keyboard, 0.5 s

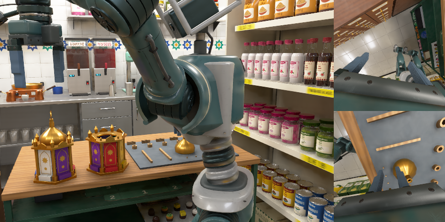R 51 397 1487, 1 100 0, -34 0 94, 34. L -276 54 659, 0 100 0, 31 0 95, 110. Base. Camera 538, 0 19 98, 100 1 0

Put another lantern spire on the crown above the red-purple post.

R> d108 f40 w15
